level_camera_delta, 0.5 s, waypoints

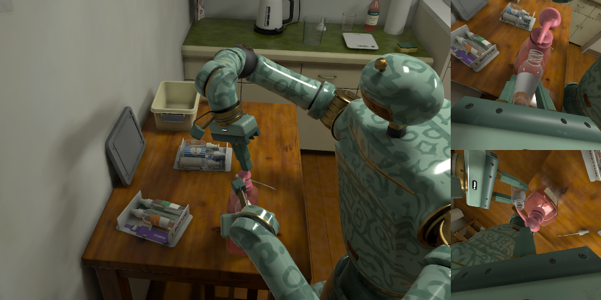R 56 588 718, 34 92 -18, -68 37 63, 0. L 51 698 645, -4 67 74, 100 0 6, 37. Base. Camera 1618, 1 60 80, 100 -1 0

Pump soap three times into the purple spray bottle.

R500509499 L497501499500500500495 B500500500
